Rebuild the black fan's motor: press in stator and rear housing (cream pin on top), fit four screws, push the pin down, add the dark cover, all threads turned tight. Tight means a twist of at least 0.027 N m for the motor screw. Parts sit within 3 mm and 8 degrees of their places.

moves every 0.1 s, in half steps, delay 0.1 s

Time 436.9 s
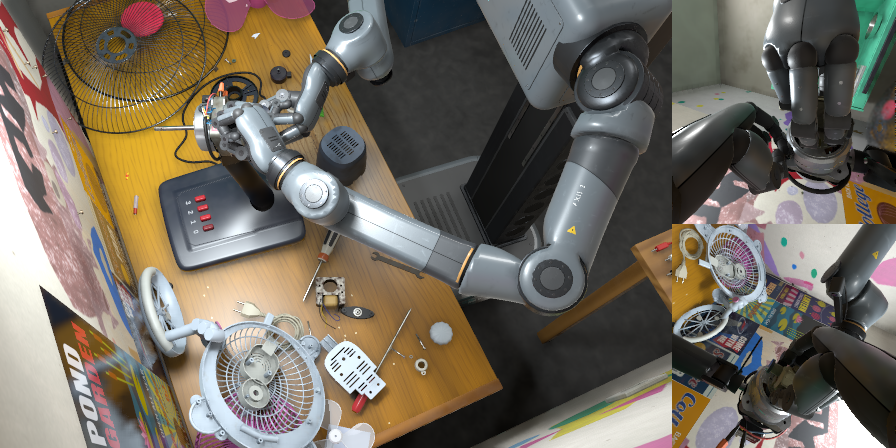C568 R479744391405528488512501401029t516524623i526570625m506570626r486543557e529753505 L465737382419554524516559421000t515454604i524450607m506456564r487459558e587721317

Li499513491r500499499
Li499513492r500499499
Lt504495497i499508495m500501502r500500502
L501506498497500501500t503505501i500497499m500500506r500501505
Lt503512503i501490502m500502508r500503507
L500506500504498498500t503512503i501490502m500501508r500502507
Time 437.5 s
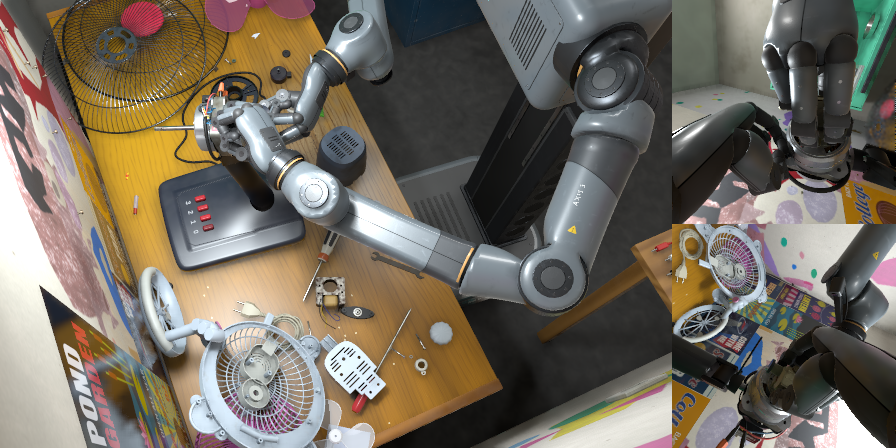C568 R479744391405528488512501401029t516524623i526570625m506570626r486543557e529753505 L465737382419554523516558420000t516459605i525447607m506456569r487459562e587721317

L500504500530498493500t501509503r500500505
L501504498557496488500t500507502i500495501m500499503
L500506493571496487500i500498500
L500508493568496488500t501506502i500500501
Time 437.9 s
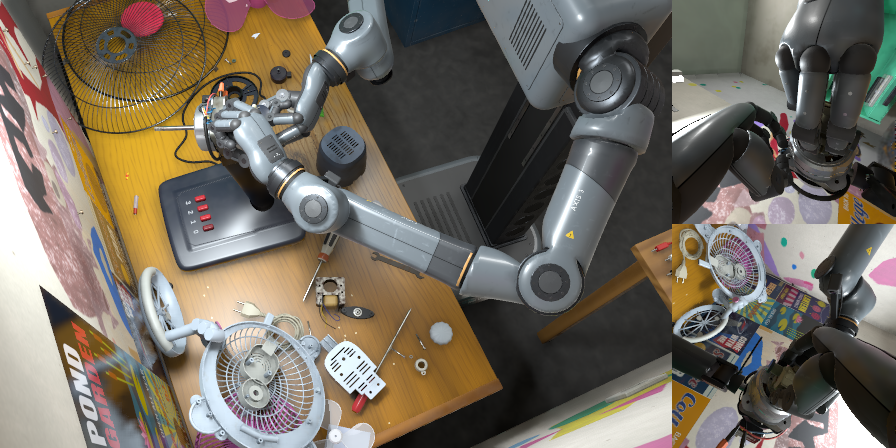C568 R479744391405528488512501401029t516524623i526570625m506570626r486543557e529753505 L465737382423549540523580445001t517465606i525439609m506456575r487459567e589733320

L501508494545498492500t501506503i500501500
Lt501507503
hold
hold
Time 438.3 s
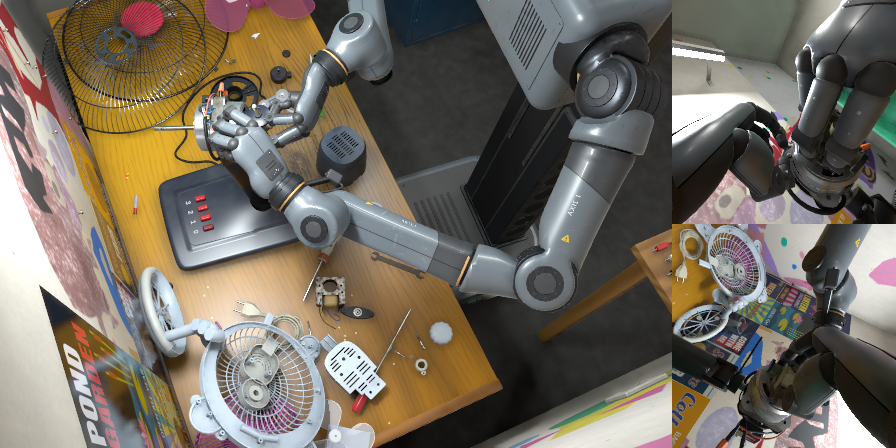C568 R479744391405528489512501401029t516524623i526570625m506570626r486543557e529753505 L466738381424544548527588461006t518470608i525440609m506456575r487459567e591740324

Lt500499500
Lt500497499
L501498503i500501500
L500496504t500494497i500504498m500500498r500500499
Lt500495498m500500497r500500497
Lm500500497
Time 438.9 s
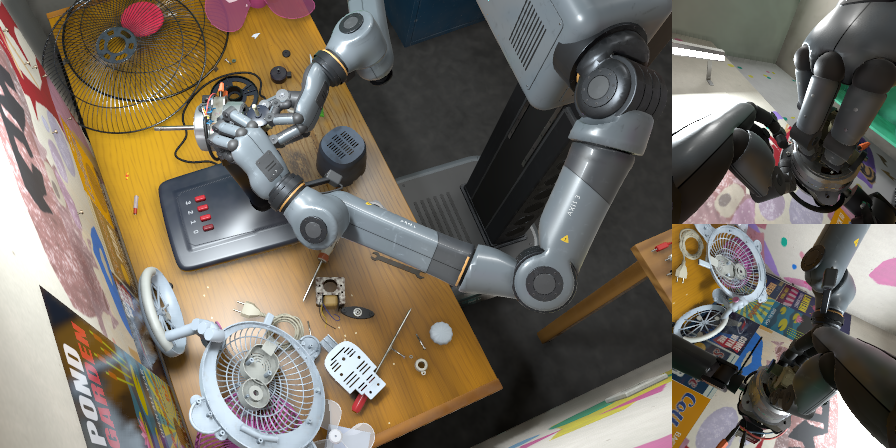C568 R479744391405528489512501401029t516524623i526570625m506570626r486543557e529753505 L466738381424544548527588461005t517470608i525441608m506456573r487459565e591740324

L500498504m500500497r500500497
Lt500498500i500497502m500500503r500500503
L500498507505496503500t500501500i500503502
L502502508514488508500
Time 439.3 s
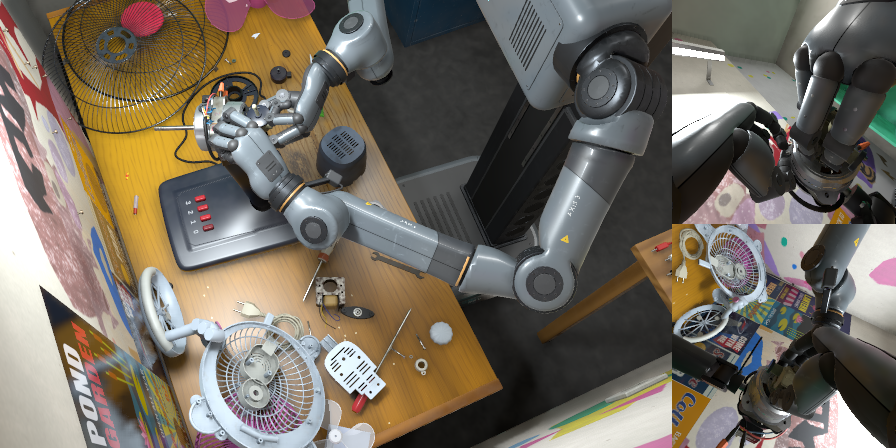C568 R479744391405528489512501401029t516524623i526570625m506570626r486543557e529753505 L466738381423543548526589463004t517470608i525443608m506456574r487460566e591741325

L499504509514486511500
L498504508507488511500i500505500
L498502503502492508500t501495499i500503498m500500499r500500499
L497502505501496503500m500500498r500500498
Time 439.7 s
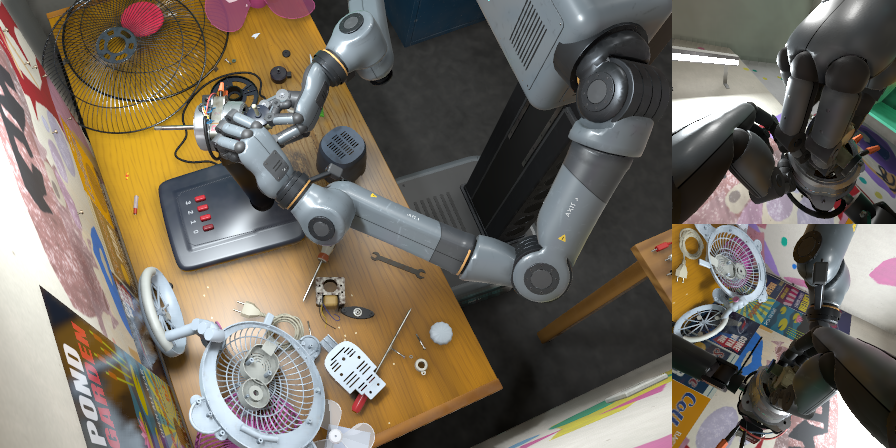C568 R479744391405528489512501401029t516524623i526570625m506570626r486543557e529753505 L466738381417534544522593471002t517470607i524447609m506456575r487459567e594752332

Lt501494499i500503498m500500497r500500497
Li500504498m500500497
Lt501494499i500505498r500500498
Lt501493498i499506497m500500498r500500498
Lt501492498
L495502504i499507496m500500498r500500498
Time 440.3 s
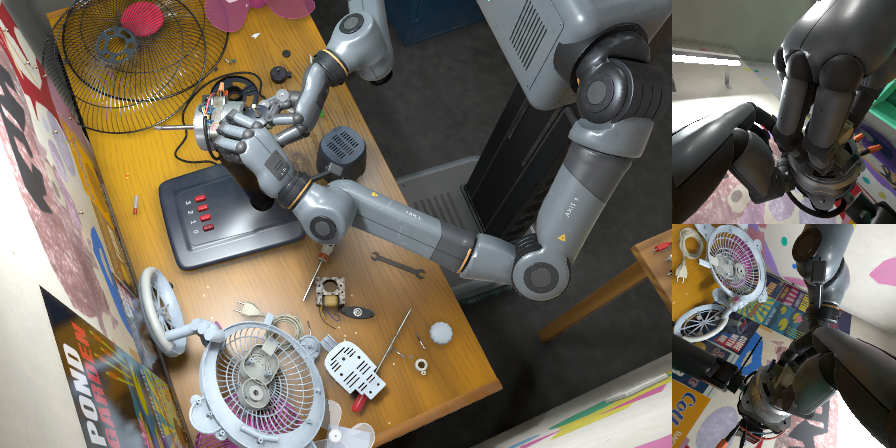C568 R479744391405528489512501401029t516524623i526570625m506570626r486543557e529753505 L466738381416534543523593471002t517469607i525446609m506456570r487459562e594752333

Lt502491498
L495500504491500499500t502491497
L495500504474502501500t502490497i500508495m500500499r500499499
L496500507464506502500i499509494m500500499
L496500507460506501500t501489496i499510494m500500498
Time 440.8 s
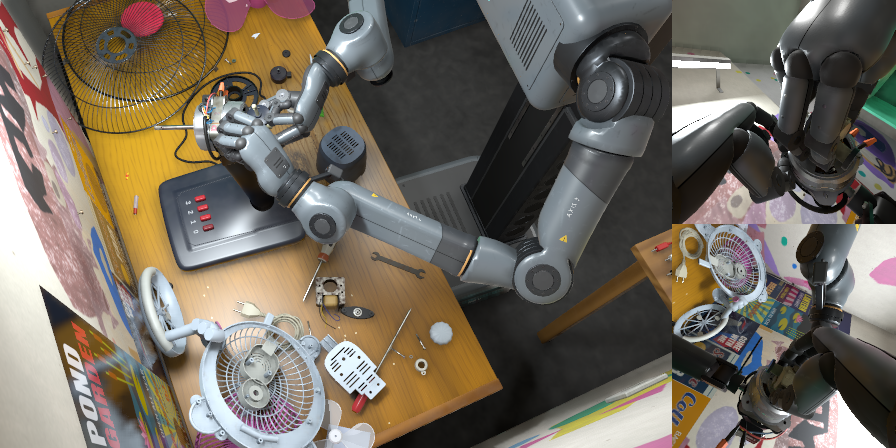C568 R479744391405528489512501401029t516524623i526570625m506570626r486543557e529753505 L466738381417540539522588457002t518469608i525446609m506456569r487458561e593746328

L496500507460506501500t501488495r500500499
L495500509460506501500t500486494i499511493
L496502507460506501500t501489496i499511494m500500499r500500499
L498504508460506501500i499511494
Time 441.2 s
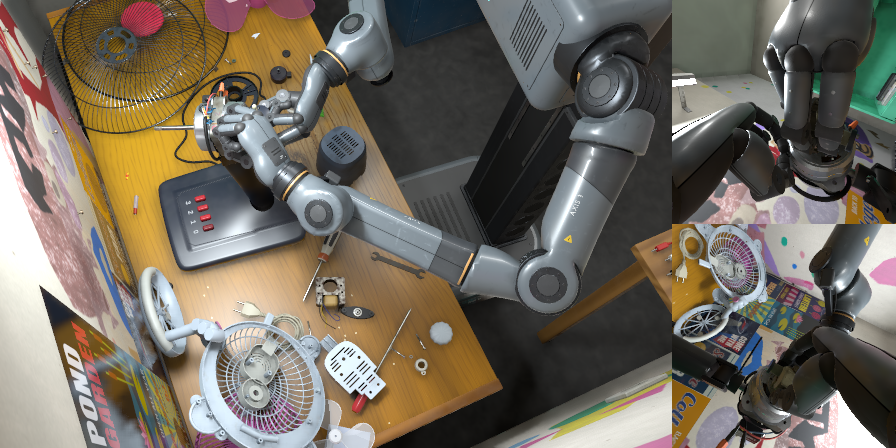C568 R479744391405528489512501401029t516524623i526570625m506570626r486543557e529753505 L466737382418548530518572433000t518465606i524448608m506456567r487458560e590733320

L499504506468504499500
L497506505t501487494i499512492m500500499r500499499
L497508505494502499500t502486493i499513491
hold
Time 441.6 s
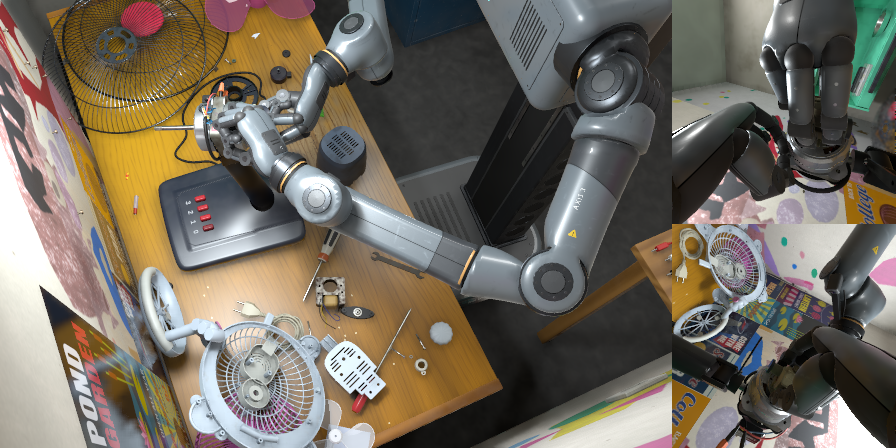C568 R479744391405528489512501401029t516524623i526570625m506570626r486543557e529753505 L466737382418552525516562423000t518465607i524448608m506456566r487458559e588725317

Lt502485493i499514491m500500499r500500499
Lt501492497i500507496
Lt499500500i500501500m500500501r500500501
L498508503497500501500t500501500i500499500m500500501r500500501
Lt500502500i500498500
L499508502514500497500t500503500i500497500
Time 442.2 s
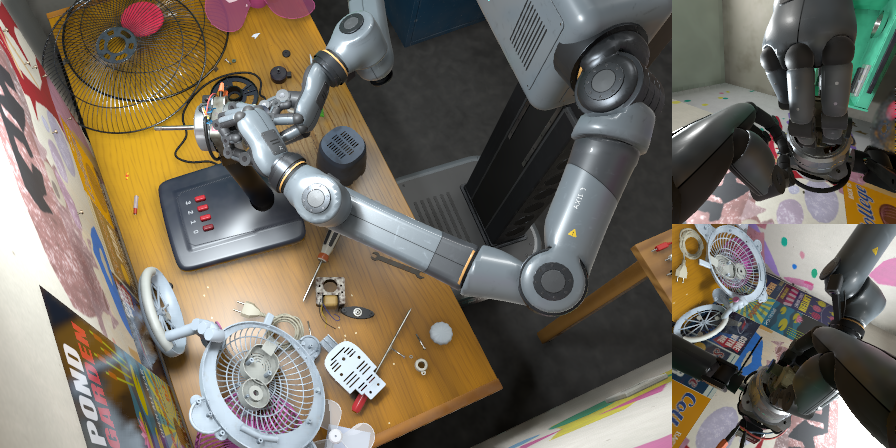C568 R479744391405528489512501401029t516524623i526570625m506570626r486543557e529753505 L466737382418552525516561423000t518466607i524448608m506456566r487458559e588724317

L498506499542498488500t500504501i500496501
L499504497561498484500t500506501i501495501
L499502495568498485500i500495501
L499502495554498488500t500505501i500497500
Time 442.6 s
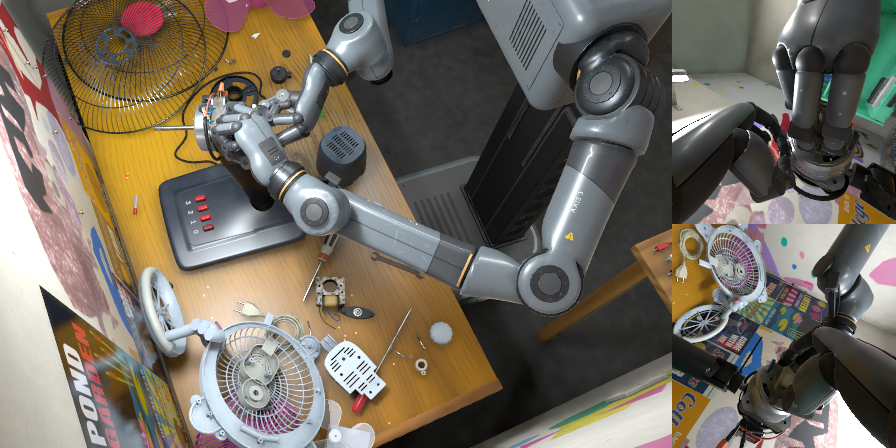C568 R479744391405528488512501401029t516524623i526570625m506570626r486543557e529753505 L466738382423549540523581446003t518469606i525443609m506456566r487458559e590736322

L499502497527498493500i500499500
Lt500499500i500501500
Lt500496500
Lt500495500
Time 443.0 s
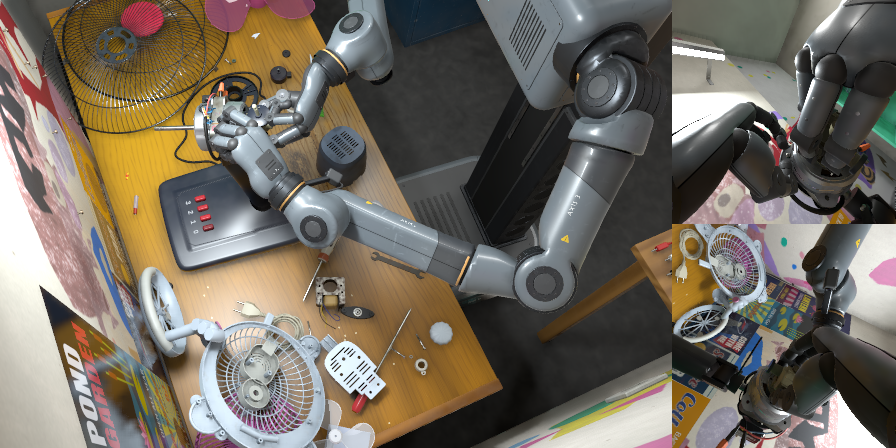C568 R479744391405528488512501401029t516524623i526570625m506570626r486543557e529753505 L465738381424544548527588462006t518472607i525442609m506456566r487458559e591740324

Lt499499500m500500509r500502508
L500502504502498501500t500497499i500504498m500501507r500502506
L500502504514490508500m500500504
L500504504526480516500t500497499i500505498m500500499r500500499
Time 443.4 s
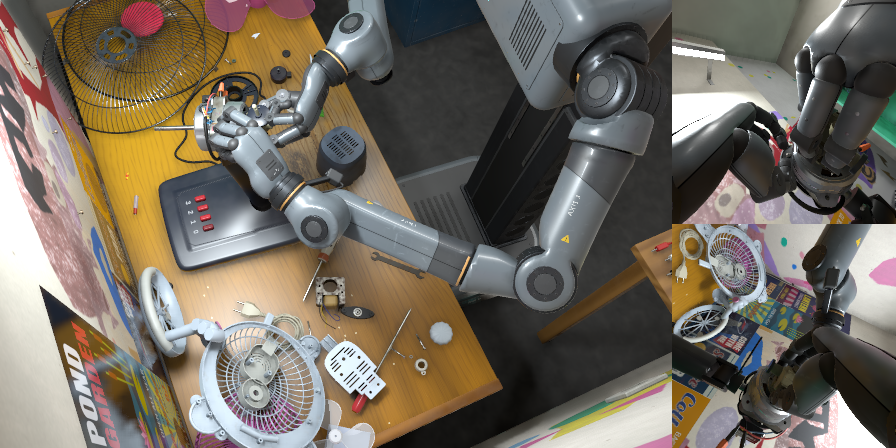C568 R479744391405528488512501401029t516524623i526570625m506570626r486543557e529753505 L466737381423543548527589463004t518470607i525442609m506457573r487459565e592744326

L500504504518480516500t500497499
L498502503505486510500t500497500i500503500m500500499r500500498
Lt501496500i500503499m500500498
L498500503501498503500t500496500i499504499
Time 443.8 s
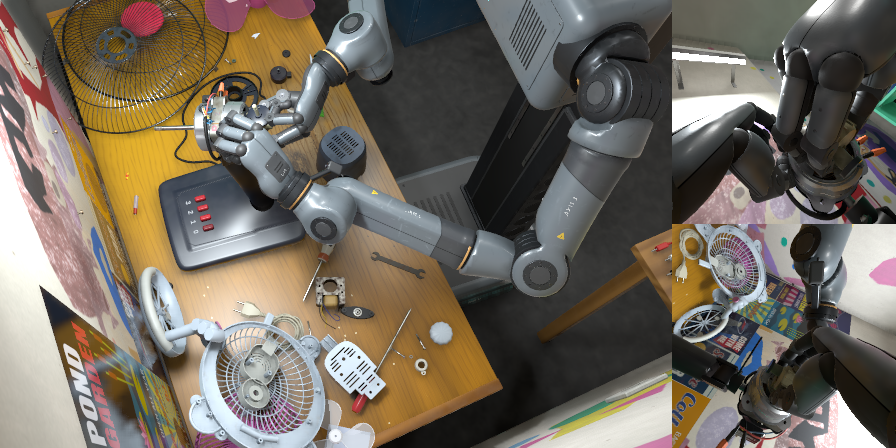C568 R479744391405528489512501401029t516524623i526570625m506570626r486543557e529753505 L465738381415531542522594476000t518466606i525446607m506456571r487459563e595756336

L497500505t500495499i499505498r500500499
L497500505497500501500t500495499i499506498m500500499
L497500505483502501500t501494499i500506497m500500499r500499499
L496498507467504501500t501493498i499507496m500500499r500499499
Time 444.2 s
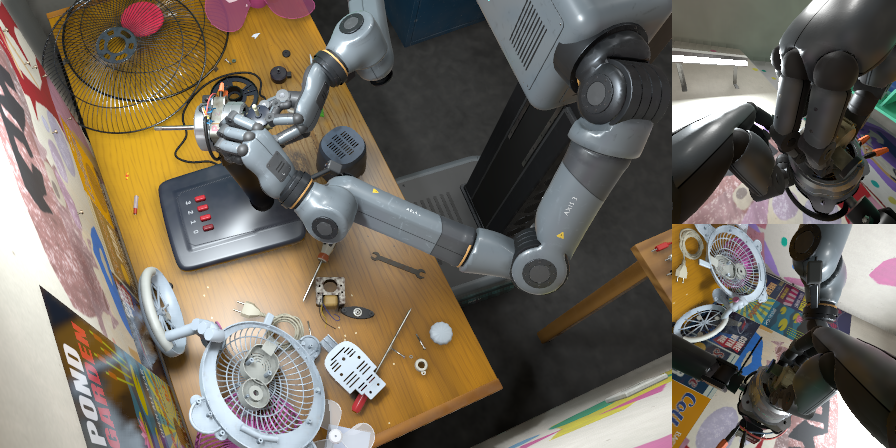C568 R479744391405528489512501401029t516524623i526570625m506570626r486543557e529753505 L466738381414531541521594474000t517465606i524447608m506456570r487459562e595754335

L496498507458506500500t501492498i499508496m500500499r500499499
L497498510458508500500t501492497m500500499r500500499
L497498510458508500500t501491497i499509495m500500498r500500499
L497500510458506500500t502490496i499510494r500500499
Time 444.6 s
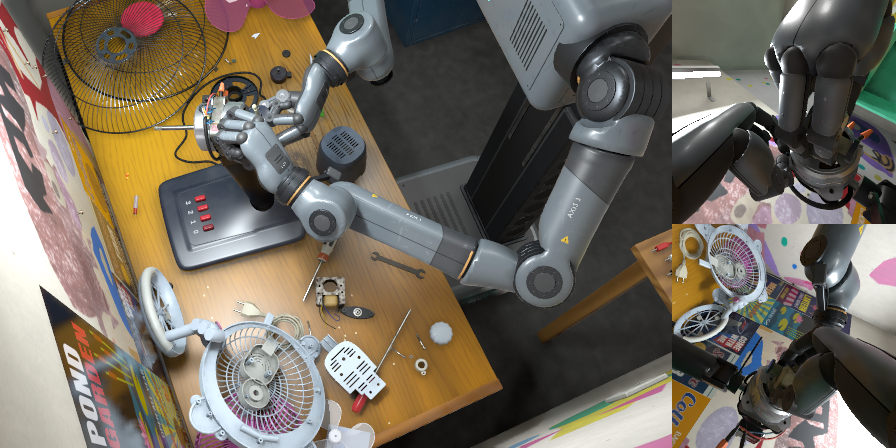C568 R479744391405528489512501401029t516524623i526570625m506570626r486543557e529753505 L466737381416541535519583447000t517465606i524448608m506456568r487458561e592741324

L497500510457506502500
L496502507460506501500t502490496i499510494r500500499
L498504503475504499500t503490497i499510494m500499499r500500499
Lt503492497i499510494r500500499
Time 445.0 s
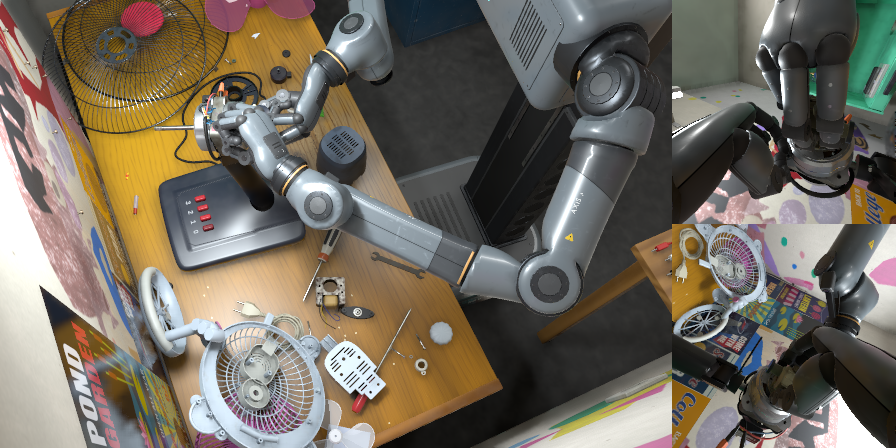C568 R479744391405528489512501401029t516524623i526570625m506570626r486543557e529753505 L465737382416548525515564425000t516459604i524451607m506456567r487458560e589728319

L498506499498500499500t503491496i499511493r500499499
Lt504491495i499512492m500500499r500499499
hold
Lt503495497i499507495m500501501r500501501
L498506499498500499500t502503501i500497500m500500505r500501505
Lt502509502i501490501m500501508r500501505
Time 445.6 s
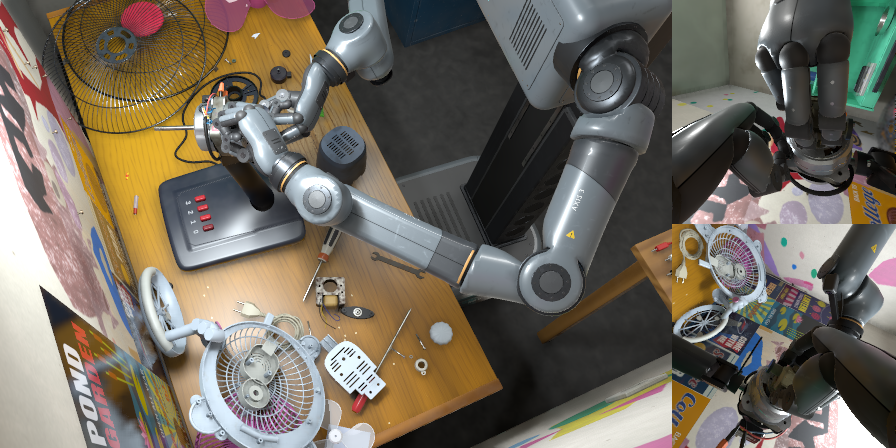C568 R479744391405528488512501401029t516524623i526570625m506570626r486543557e529753505 L465737382416549525515563424000t516458605i524451607m506456566r487458559e588728318

L501506498503500499500t502509503i501489502m500500507r500500506
L501504498527498491500t501509503r500501504
L498502499553498483500t501507503i501495502
L498504496565500481500i500497501m500500501
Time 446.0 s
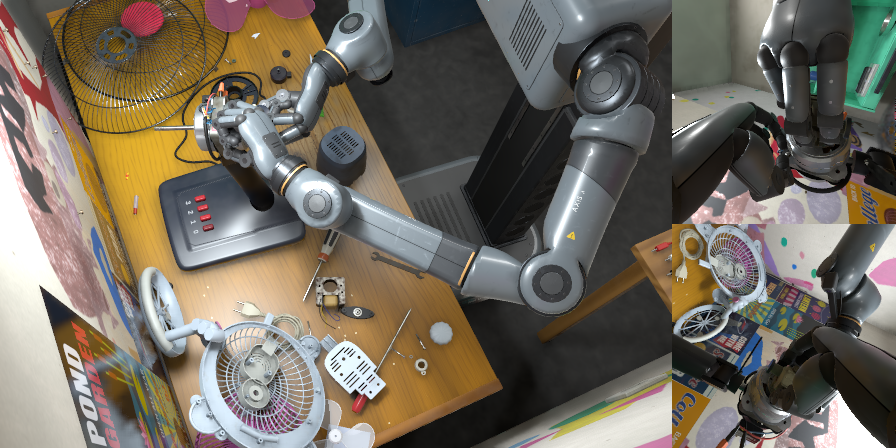C568 R479744391405528488512501401029t516524623i526570625m506570626r486543557e529753505 L466737381419550530519571432002t517466606i525440609m506456574r487459566e590732320

L499504495564502483500t500505502i500499500e507548523
L499504497541502490500i500501499
Lt499503502
Li500501500
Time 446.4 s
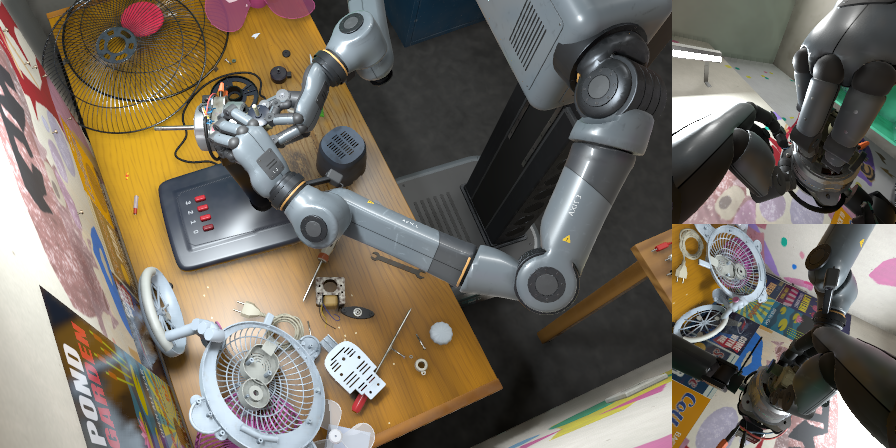C568 R479744391405528489512501401029t516524623i526570625m506570626r486543557e529753505 L466738381424544548527588461006t518470608i525439609m506456575r487460566e591739323

hold
L498500503502498501500i500502500
L500502504514490508500t499500500i500505500
L500502504524480515500t500499500
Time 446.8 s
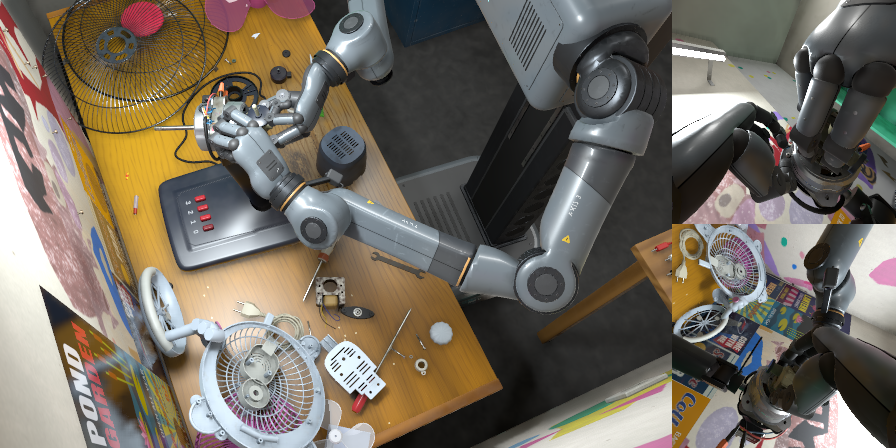C568 R479744391405528489512501401029t516524623i526570625m506570626r486543557e529753505 L466738381423542548526589463006t518471608i525441609m506456575r487460566e592743325

L498504503519480514500i500505500
L497502505508486510500i499505500
L497500505501492505500i499505500
Lt500495499i500503498m500500499r500500499
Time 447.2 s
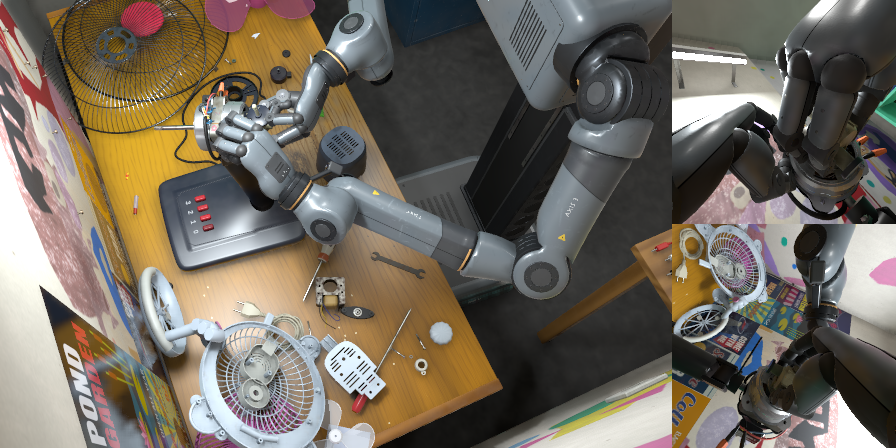C568 R479744391405528489512501401029t516524623i526570625m506570626r486543557e529753505 L466738381415531542522595476002t517470608i524447609m506456575r487460566e596755335

Lm500500498r500500498
L494500506497500501500t501493498i500504497m500500497
L496498507483504501500t501493498m500500497r500500498
L496496507467506501500
